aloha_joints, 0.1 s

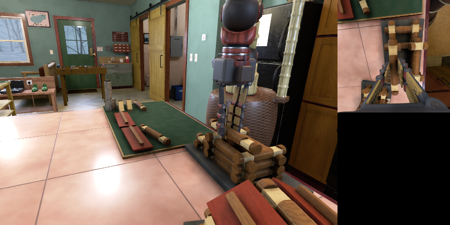R joints -25 22 26 77 0 54 -43, 619 272 135, 0 0 -100, -92 39 0, 24. Torso joints 293. Camera 1075 524 331, -66 -69 -30, -73 68 1
[-0.431, 0.391, 0.453, 1.347, 0.004, 0.942, -0.745, 0.18, 0.293]

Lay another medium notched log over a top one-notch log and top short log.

[-0.426, 0.388, 0.454, 1.350, 0.004, 0.940, -0.750, 0.00, 0.293]
